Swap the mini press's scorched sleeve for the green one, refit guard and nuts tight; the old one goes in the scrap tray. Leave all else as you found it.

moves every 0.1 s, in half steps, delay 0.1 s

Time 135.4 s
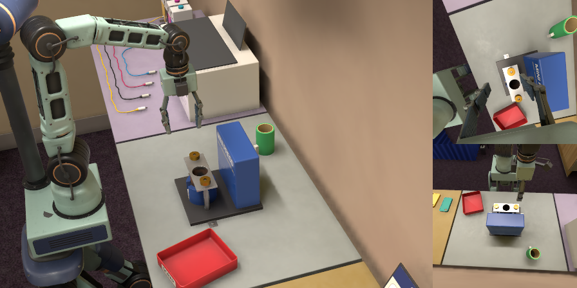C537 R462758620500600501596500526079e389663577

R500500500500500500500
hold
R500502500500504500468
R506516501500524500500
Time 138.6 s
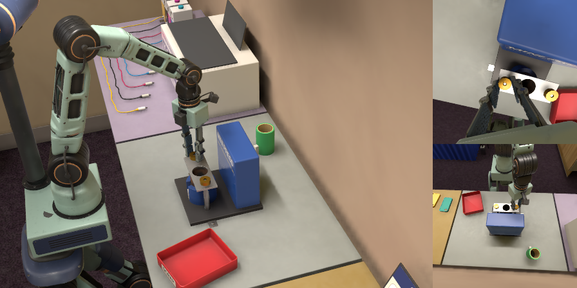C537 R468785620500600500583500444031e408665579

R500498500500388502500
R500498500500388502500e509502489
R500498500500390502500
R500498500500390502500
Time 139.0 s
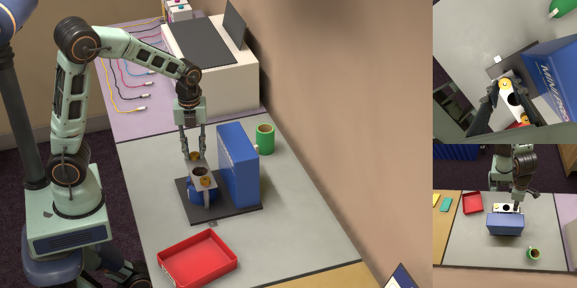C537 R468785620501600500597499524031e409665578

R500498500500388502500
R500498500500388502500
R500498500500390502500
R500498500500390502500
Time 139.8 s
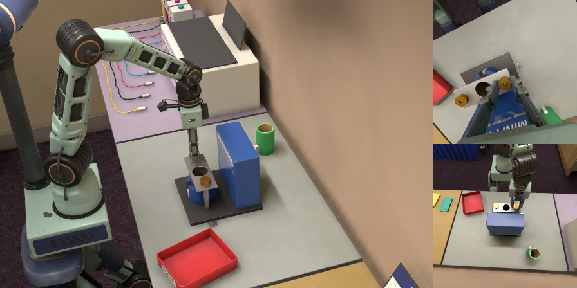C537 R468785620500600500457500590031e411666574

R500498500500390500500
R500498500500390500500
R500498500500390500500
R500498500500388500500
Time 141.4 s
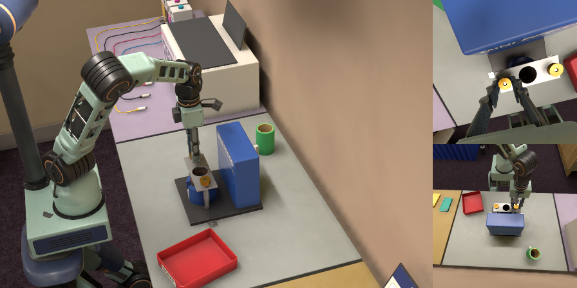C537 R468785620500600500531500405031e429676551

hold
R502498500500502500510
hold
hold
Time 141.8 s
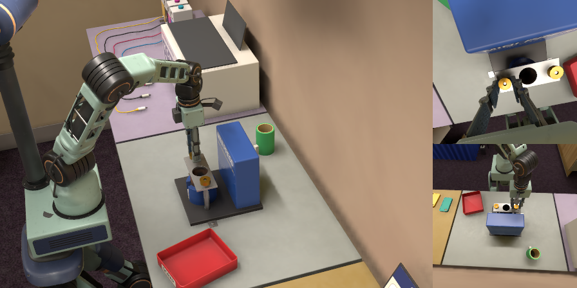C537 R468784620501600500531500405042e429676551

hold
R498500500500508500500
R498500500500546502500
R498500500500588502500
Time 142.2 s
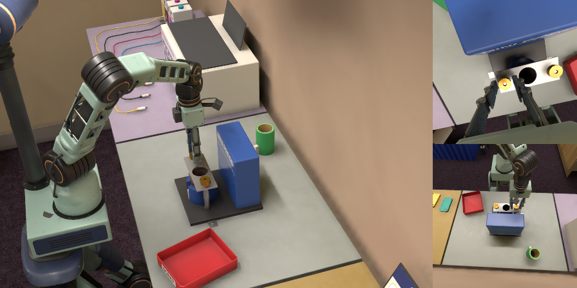C537 R468784620500600500507500400042e427675553

R500500502500606500500
R500500500498610500500
R500500500498610500500
R500500500500610500500
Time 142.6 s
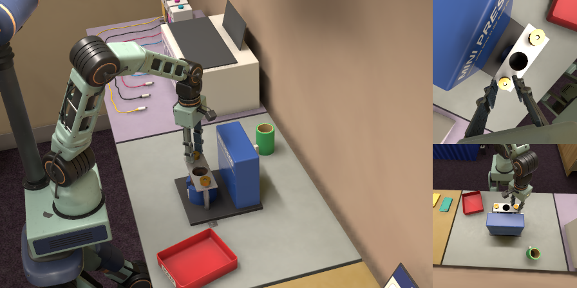C537 R468784620500600500439499421042e419669563

R500500500500610498500
R500500498500610500500
R500500500500608500500e486494520
R500500500498608500500
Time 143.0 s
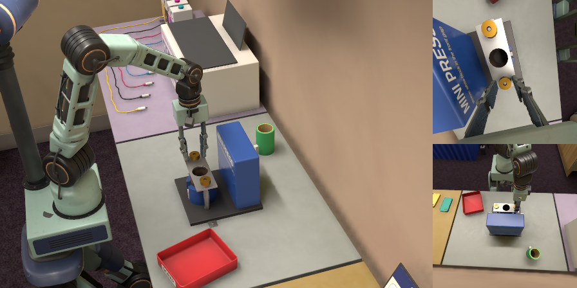C537 R468784620500600500400500502042e414667569

R500500500498610500500
R500500500500612500500
R500500500500612500500
R500500500500610500500
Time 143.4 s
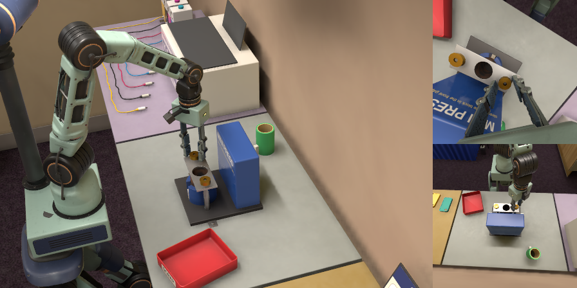C537 R468784620500600500428500569042e412666573

R500500500500610498500
R498500500500610500500
R500500500500612500500
R502500500498612500500
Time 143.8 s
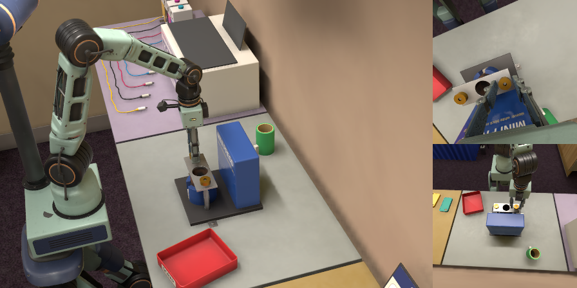C537 R468784620500600500513500599042e410666576

R500500500498610500500
R500500500500610500500e498498502
R500500500500610498500
R500500500500612498500
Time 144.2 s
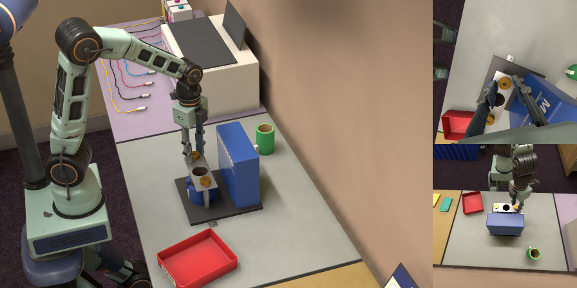C537 R468784620500600500576500565042e409665577

R498500500500610500500
R500500500500608500500
R502500500500610500500
R500500500500612500500
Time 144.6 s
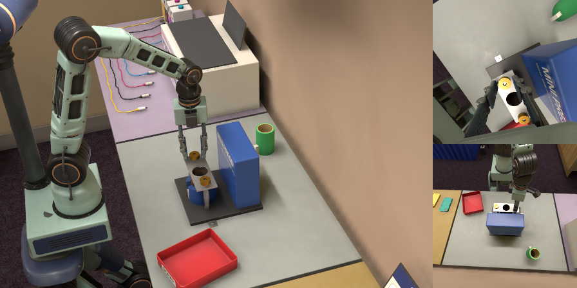C537 R468784620500600500597500478042e408665579

R500500500500612500500
R500500500498602498500
R500500500498564498500
R500500500500524500500
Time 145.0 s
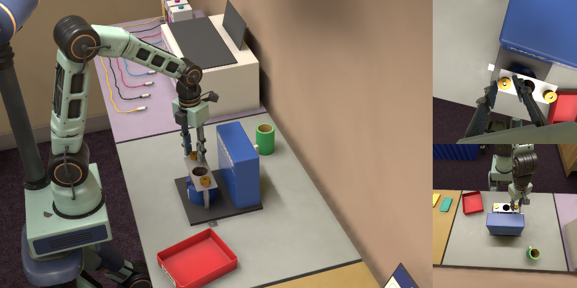C537 R468784620500600500569499427042e408665580

hold
R500500500500500500460
hold
hold
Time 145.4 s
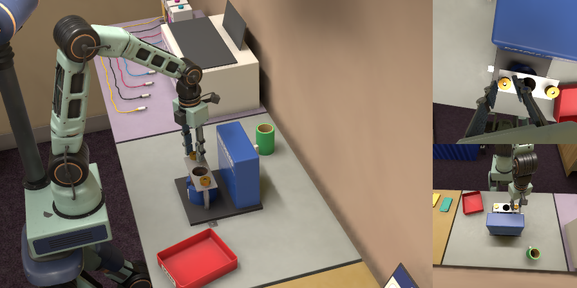C537 R468784620500600500567500426033e408665580

hold
hold
hold
R500500500500492500500
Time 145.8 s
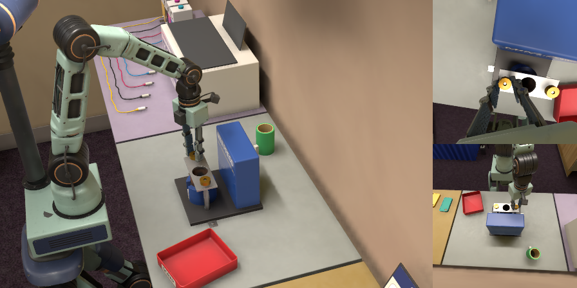C537 R468784620500600500568500426031e408665580

R500500500500452500500
R500500500500412500500
R500498498500392500500e505502489
R500498498500390502500
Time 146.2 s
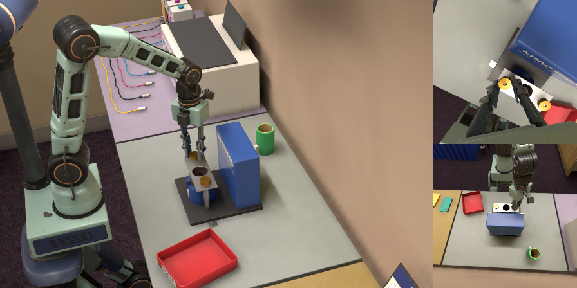C537 R468784620500600500596500472031e408665579

R500498498500388502500
R500498500500390502500
R500498500500390502500
R500498498500388502500
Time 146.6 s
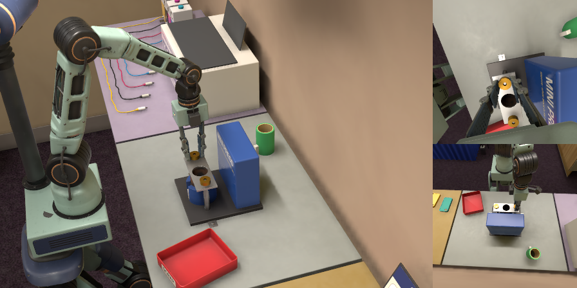C537 R468784620501600500585499553031e408665577

R500498498500390502500
R500498498500390502500
R500498500500388502500
R500496500500388502500
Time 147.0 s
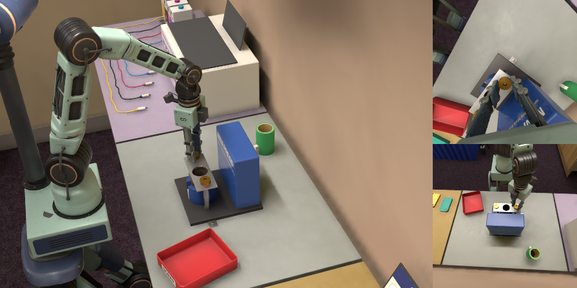C537 R468784620500600501518499598031e409666576

R500496500500390500500e509502487
R500496500500390500500
R500496500500390500500
R500496500500390500500
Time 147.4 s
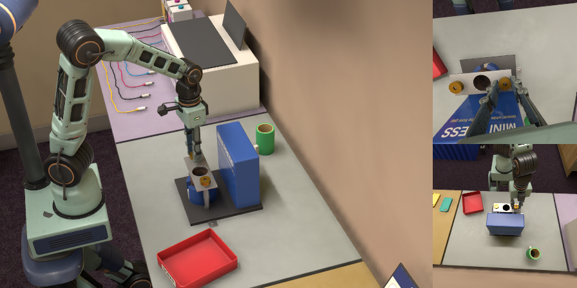C537 R468784620500600500439500579031e411666574

R500496500500390500500
R500496500500390500500
R498496500500388500500e510502483
R498494500500390500500
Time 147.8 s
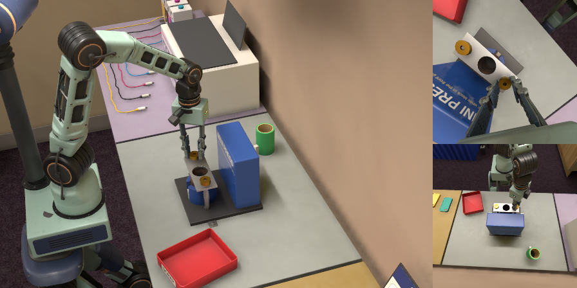C537 R468784620500600500400500497031e413666571

R498494500500390500500
R498494500500388500500
R498494500500390502500e517510470
R498494500500390502500
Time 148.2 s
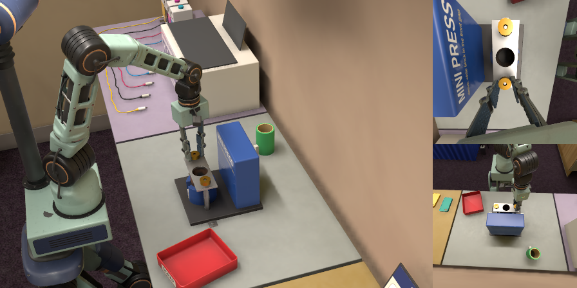C537 R468784620500600500428500431031e416668566

R498494498500392500500
R498494498500390500500
R498494498500388502500e540524449
R498492500500396502500
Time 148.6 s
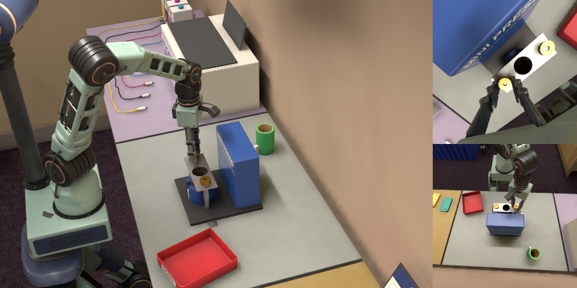C537 R468784620501600500502500400031e422672557

R498492500500436502500
R498492498500478500500
hold
hold
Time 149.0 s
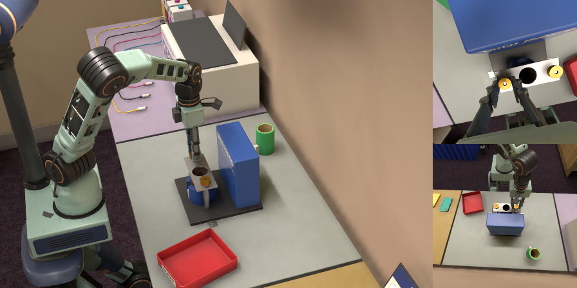C537 R468784620501600500530500405031e426674553

R498492500500500500510
hold
hold
R500500498
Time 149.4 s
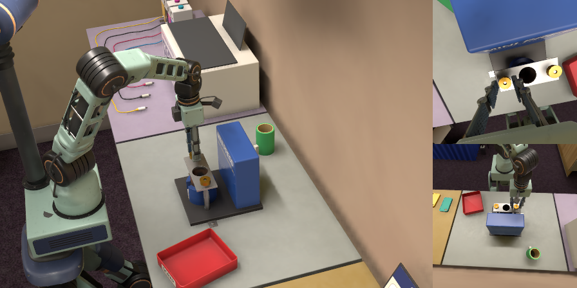C537 R468783620501600500531500405041e425674553

R500502498500508502500
R500502500500546502500
R500502500498588500500
R500500500498606500500
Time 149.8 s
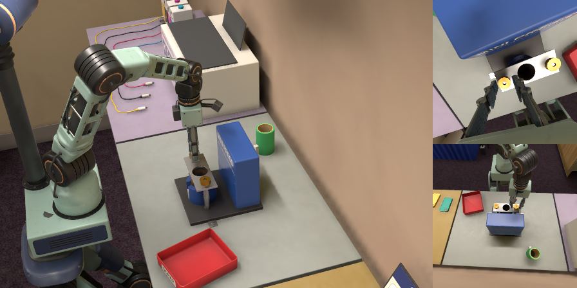C537 R468784620500600500497500400041e422671558

R500500500500610500500
R500500500500610500500
R500500500500612500500
R500500500500610498500
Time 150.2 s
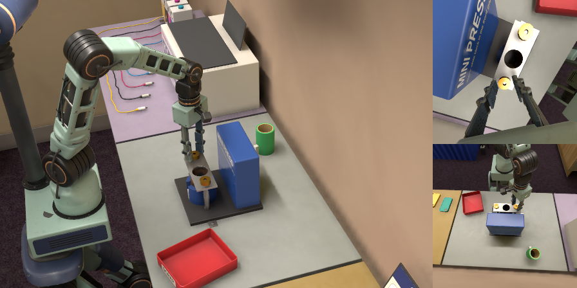C537 R468784620500600500424500436041e415668567

R500500500498610500500
R500500500498612500500
R500500500500608500500
R498500500500610500500
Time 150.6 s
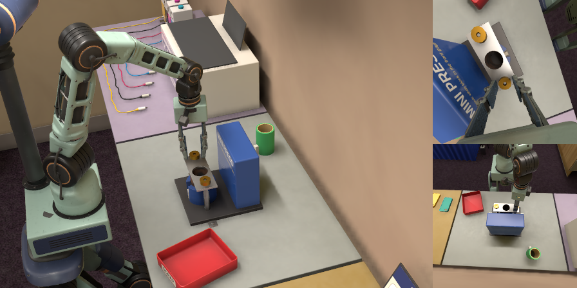C537 R468784620500600500403500523041e412666572

R500500500500610500500
R502502500500610500500e497498506
R500502500500610500500
R500500500498610500500
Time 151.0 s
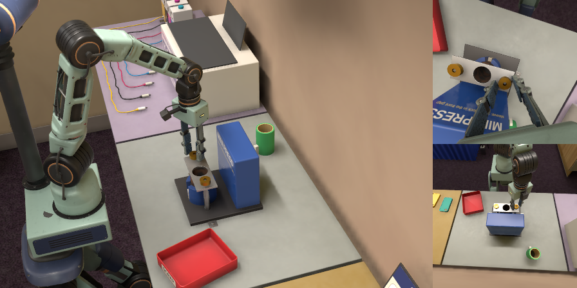C537 R468784620500600500443499582041e411666574

R500500500498612500500
R500500500500610498500
R500500500500610498500
R500500500500612500500
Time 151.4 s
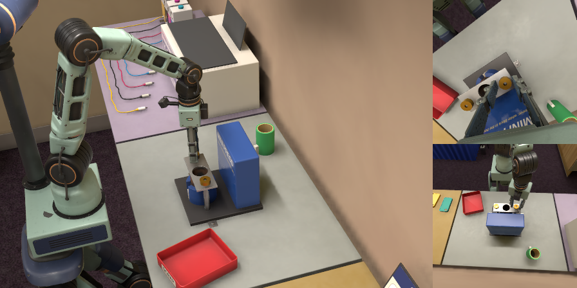C537 R468784620500600500523500597041e409665576

R500500500500610500500
R500500502500608500500
R500500502500610500500
R502502500500612500500
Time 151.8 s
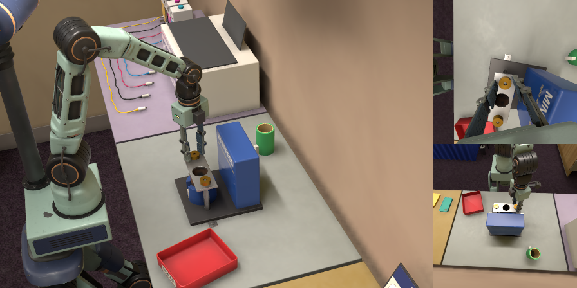C537 R468784620500600500587500548041e408665578

R500500500500612498500
R500500500498610498500
R500500500500610500500e502500500
R500502500500610500500
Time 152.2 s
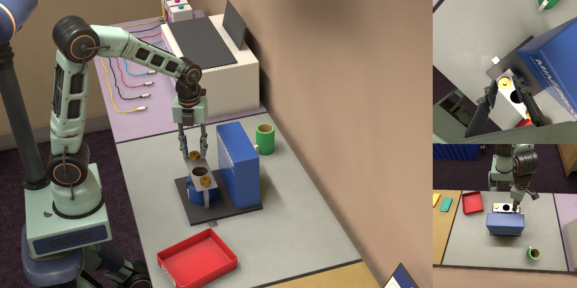C537 R468784620500600500591500458041e408665579

R500500498500604500500
R498500502500564500500
R500500500500522500500
hold
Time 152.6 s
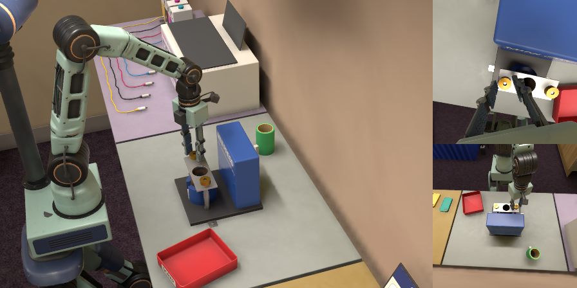C537 R468784620500600500567500426041e408665579

R500500500500500500460
hold
hold
hold
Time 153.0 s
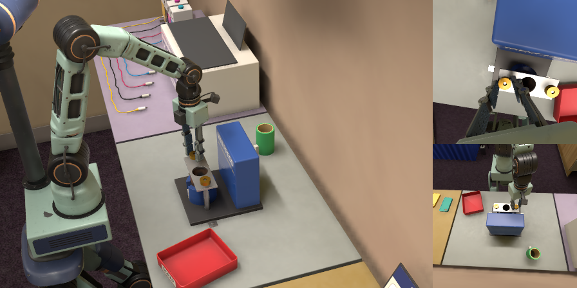C537 R468784620500600500567500426031e408665579

hold
hold
R500500500500492500500
R500500500500452500500
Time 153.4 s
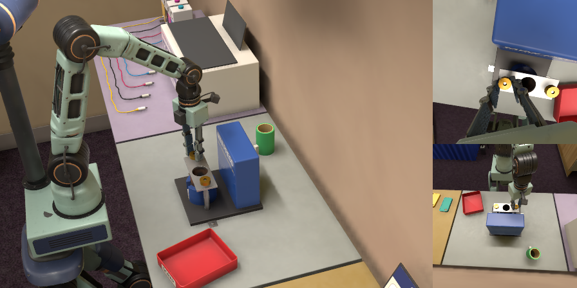C537 R468784620500600500572500431031e408665579

R500498500500412500500
R500498500500392500500
R500498500500390500500
R500498500500390500500
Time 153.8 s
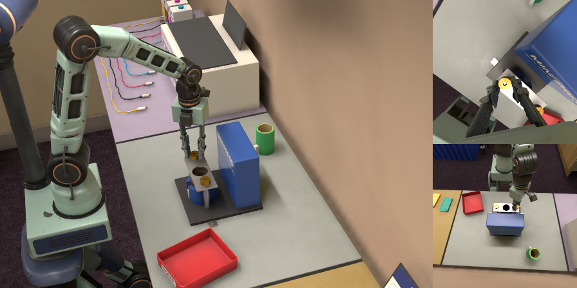C537 R468784620500600500600500493031e408665579

R500498500500390500500
R500498500500390500500
R500498500500388502500e507502489
R500498500500390502500
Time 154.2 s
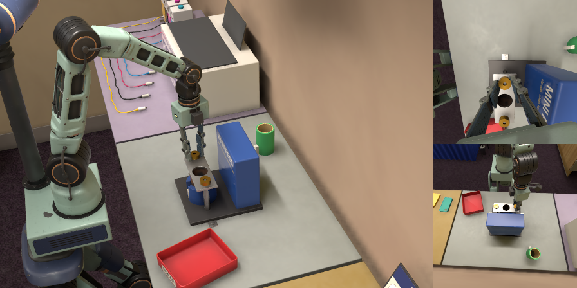C537 R468784620500600500572500569031e409665577

R500496500500390502500
R500496500500390502500
R500496500500388502500
R500496500500390502500
